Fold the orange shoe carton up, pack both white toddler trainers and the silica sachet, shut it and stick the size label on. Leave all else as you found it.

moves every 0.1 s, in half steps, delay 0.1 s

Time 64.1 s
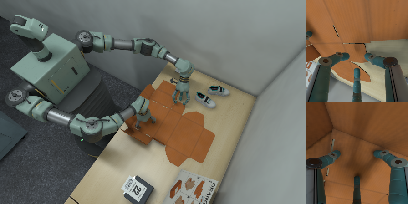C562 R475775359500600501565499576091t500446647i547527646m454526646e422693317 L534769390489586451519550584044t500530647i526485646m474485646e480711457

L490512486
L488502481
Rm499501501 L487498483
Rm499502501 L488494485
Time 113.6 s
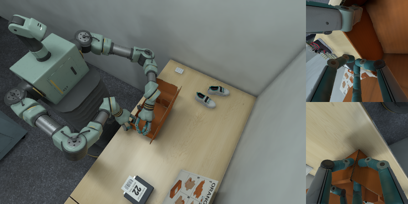C562 R456766350536593489523503597008t500484642i510506640m494505641e411686295 L474753333475572435537569562008t500506642i513492647m487492647e479717440

Rt501508496 L484482475t500532509
Rt501508496 L482474472t500527506
Rt501508496i481491487 L485478482t500519503
Rt501507497i481491488 Lt500509501
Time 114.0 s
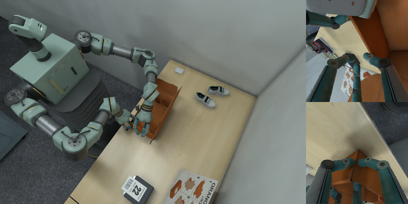C562 R456766350536593489523503597008t500484642i510506640m494505641e411686295 L472749329474573436537568563025t500530651i513492647m487492647e480714436

Rt501507497 Lt500499500
Rt501507497 Lt500492499
Rt501507497i480491487 Lt500485497
Rt501507497 Lt500482495
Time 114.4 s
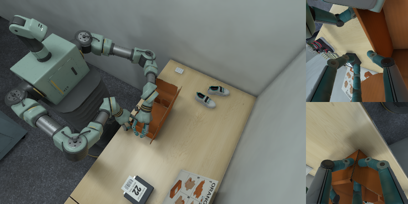C562 R456766350536593489523503597008t500483642i510506640m494505641e411685295 L472747328474572436537569563027t500534652i513492647m487492647e481714436

Rt501507497 L503496503t500489495i504498500m496498500
Rt501507497 L509490510
Rt501507497 L513496516t500495499i499500500m501500500
Rt501507497i480492487 L513508517497502501500i498501500m502501500
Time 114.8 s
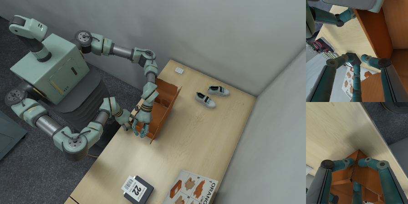C562 R456766350536593489523503597008t500483642i510506640m494505641e411685295 L472747329474572436537569562021t500520647i516491647m485491647e481714436

Rt501507497i479492486 L509520516t500496500
Rt501506497 L506522513
Rt501506497 L503518510500500500500
Rt501506497 L502518507
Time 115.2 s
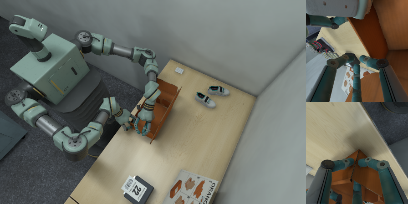C562 R456766350536593489523503597008t500483642i510506640m494505641e411685295 L474750332473571435537570561016t500516647i514492647m486492647e480716439

Rt501506497i479492487 L501514504
Rt501506497i479492486
R499506497t501506497 L499506502
R496510494t501506497 Lt500505502
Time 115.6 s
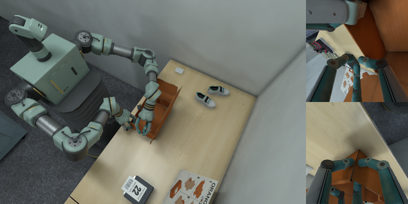C562 R456766350536593489523503597008t500483642i510506640m494505641e411686295 L475751332473571435537570561013t500512645i514492647m487492647e480716440

R495514492t501506497i480493487
Rt501506498 Lt500507503
R496512492t501505498i481493488 L498502499
Rt501504498m522497486 L497496497t500508503
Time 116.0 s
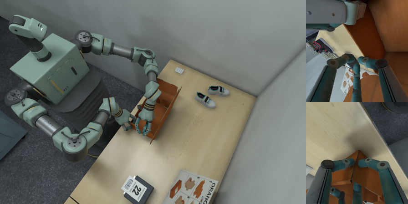C562 R455766349536592489522503597008t500485642i509507640m493506641e411686295 L475751333473571435537570561013t500512645i514492647m487492647e480716440

Rt501504498 L495496496t500509503
Rt501504498i482493489 L495496496t500509503
Rt501504498i483493490 L498502499
Rt501504498 L499510502
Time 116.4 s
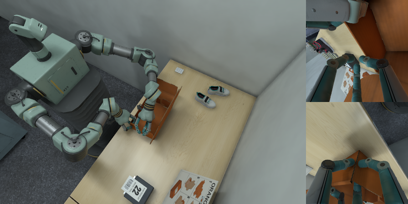C562 R455766349536593489522502597008t500485642i509507640m493506641e411686294 L474751332473571435537570561015t500515646i514492647m487492647e480716439

Rt501504499i482493490 L501516504
Rt501504499i482493489 L501520504
Rt501504499 L501524504
Rt501504498i481493489 L500528506t500510504
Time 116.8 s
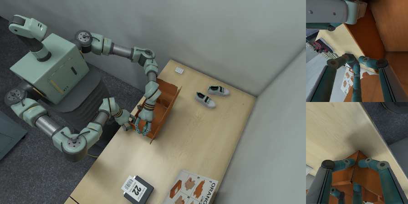C562 R455766349537592489522502597008t500485642i509507640m493506641e411686294 L475751332473571435537570561013t500512645i514492647m487492647e480717440

Rt501504498 L502530507t500512505
Rt501504498 L502534507t500515506
Rt501503498 L501534504t500518507
Rt501503498m523496485 Lt500522509
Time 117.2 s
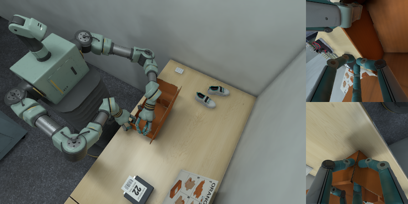C562 R455766349537592489522503597008t500485642i509507640m493506641e410686294 L475753333473571435537570561009t500506642i514492647m487492647e479717440

Rt501503498 Lt500525510
Rt501503499 Lt500528511
Rt501503499 Lt500531511
Rt501503499 Lt500533511
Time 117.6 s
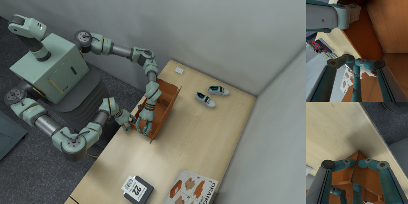C562 R455766349537592489522503597008t500485642i509507640m492506641e410686294 L475753333474571435537570561008t500504641i514492647m487492647e479718440

Rt501503499 Lt500535511
Rt501503498 Lt500537510
Rt501503499 Lt500539510
Rt501503499m523495485 Lt500540510
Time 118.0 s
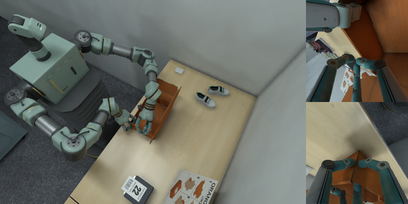C562 R455766349537592489522502597008t500485642i509507640m492506641e410686294 L475753333474571435537570561009t500507643i514492647m487492647e479718440

Rt501503499 Lt500541509
Rt501503498
Rt501503498 L501538504t500541509
Rt501503498 L500542506
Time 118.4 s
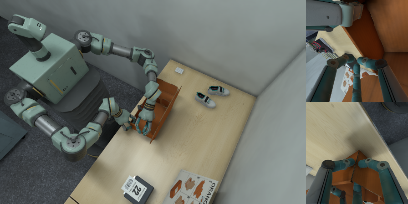C562 R455766349537592489522502597008t500485642i508507640m492506641e410687294 L475752333474571434537570561012t500510644i514492647m487492647e479717440

Rt501503499i481494489 L500546506
Rt501503499m523495484 L500550506t500541508
Rt501503499
Rt501503498 L501550504504500501500t500543509
Rt501503498
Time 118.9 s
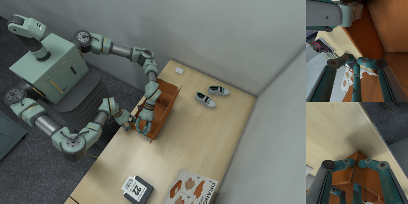C562 R455766349537592489522502597008t500485642i508507640m492506641e410687294 L475752333474571434537570561011t500509643i514492647m487492647e479718440

Rt501503499i481493488
Rt501503499 Lt500544509
Rt501503499i481494489
Rt501503499
Rt501503499
R501500498500500500500t501503499
Rt501503499
Rt501503499i478492486
